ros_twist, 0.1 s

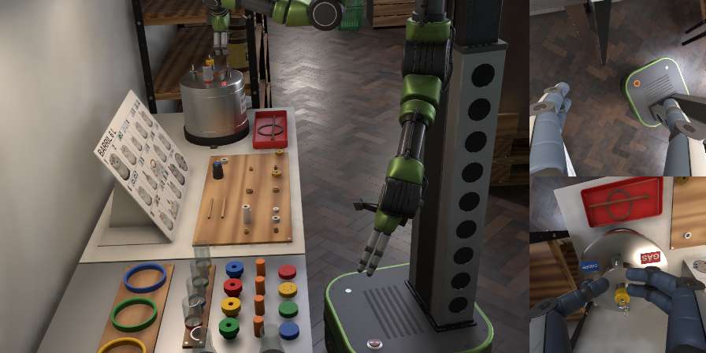R 469 -472 278, -1 -5 -100, 27 96 -5, 20, tips 0 -19 130, 12 18 130, -12 18 131. L 240 339 12, 21 -27 -94, -52 -84 12, 126, tips 0 75 145, 12 -74 147, -12 -74 147. Base. Camera 670 1498 868, -14 -87 -47, -98 19 -6

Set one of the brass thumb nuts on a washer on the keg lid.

right_twist: {linear: {x: 0.001, y: -0.003, z: 0.142}, angular: {x: 0.00, y: 0.00, z: 0.00}}
right_gripper: {position: 0.020}
right_thumb: {thumb_x: 0.000, thumb_y: 0.000, thumb_z: 0.000}
right_index: {index_x: 0.000, index_y: 0.000, index_z: 0.000}
right_middle: {middle_x: 0.000, middle_y: 0.000, middle_z: 0.000}
left_twist: {linear: {x: 0.000, y: 0.000, z: 0.000}, angular: {x: 0.00, y: 0.00, z: 0.00}}
left_gripper: {position: 0.126}
left_thumb: {thumb_x: 0.000, thumb_y: 0.000, thumb_z: 0.000}
left_index: {index_x: 0.000, index_y: 0.000, index_z: 0.000}
left_middle: {middle_x: 0.000, middle_y: 0.000, middle_z: 0.000}
cmd_vel: {linear: {x: 0.000, y: 0.000}, angular: {z: 0.00}}
